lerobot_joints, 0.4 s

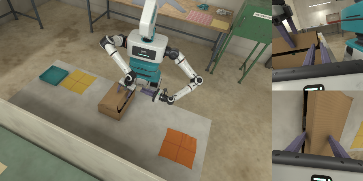R joints 121 4 -128 92 -58 74 77, 430 -77 160, -5 -26 -97, -14 -96 26, 86. L joints 21 57 -50 106 -33 59 -105, 320 65 152, -16 -99 -5, -99 16 -3, 18. Torso joints 401. Base. Camera 1344 238 1327, -64 -14 -75, -30 95 7
{"right_j1.pos": 120.7, "right_j2.pos": 4.0, "right_j3.pos": -127.8, "right_j4.pos": 91.6, "right_j5.pos": -58.3, "right_j6.pos": 74.0, "right_j7.pos": 76.7, "right_grip.pos": 67, "left_j1.pos": 21.1, "left_j2.pos": 57.2, "left_j3.pos": -49.7, "left_j4.pos": 105.8, "left_j5.pos": -32.6, "left_j6.pos": 59.2, "left_j7.pos": -104.6, "left_grip.pos": 14, "t1.pos": 401.0, "forward.pos": 0.0, "left.pos": 0.0, "turn_left.pos": 0.0}

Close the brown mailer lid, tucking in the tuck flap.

{"right_j1.pos": 119.8, "right_j2.pos": 1.9, "right_j3.pos": -128.4, "right_j4.pos": 90.1, "right_j5.pos": -58.5, "right_j6.pos": 74.9, "right_j7.pos": 77.3, "right_grip.pos": 66, "left_j1.pos": 21.1, "left_j2.pos": 57.2, "left_j3.pos": -49.8, "left_j4.pos": 105.8, "left_j5.pos": -32.7, "left_j6.pos": 59.2, "left_j7.pos": -104.5, "left_grip.pos": 14, "t1.pos": 400.8, "forward.pos": 0.0, "left.pos": -0.1, "turn_left.pos": 0.0}
